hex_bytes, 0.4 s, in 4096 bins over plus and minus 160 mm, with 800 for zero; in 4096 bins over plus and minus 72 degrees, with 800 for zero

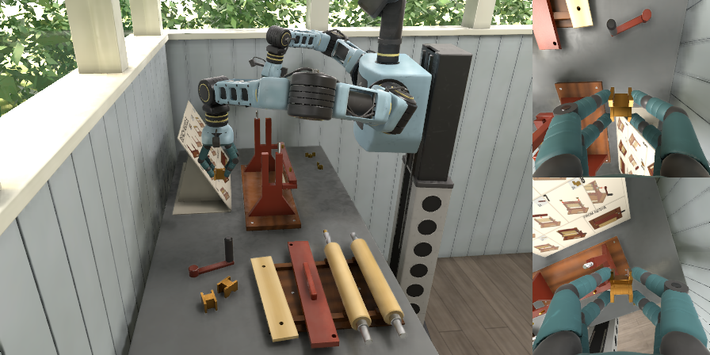R 4 413 1524, -18 98 3, 29 2 96, 23, tips 19 -20 130, 19 20 131, -19 20 131, -19 -20 130. L -130 484 1044, -1 100 1, -100 -1 -5, 23, tips 19 19 130, 19 -20 130, -19 -20 130, -19 19 130. Base. Camera 705, 0 44 90, 100 0 0

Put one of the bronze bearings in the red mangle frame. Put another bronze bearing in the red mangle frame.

82F61684083783E651ECF80080080080080080080080080080080080068D61E5D286E7D7AE2ECD800800800800800800800800800800800800800800800
